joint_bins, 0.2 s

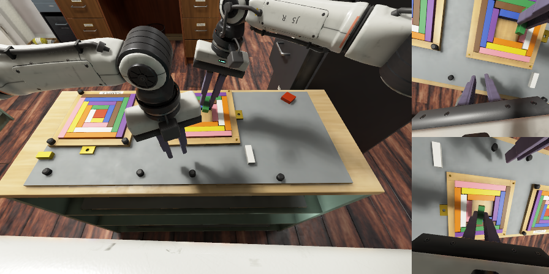R joints 93 11 -94 65 -77 77 -127, 547 11 81, -1 24 -97, 1 97 24, 18. L joints 85 31 -84 119 84 -95 -69, 372 84 76, 6 0 -100, 38 -92 3, 26. Torso joints 306. Base. Head 2 55. Camera 142 2 464, 58 2 -82, 3 -100 0

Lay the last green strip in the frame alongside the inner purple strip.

124 119 129 123 127 123 125 0 128 132 130 140 135 126 108 52 128 128 128 128 128 128
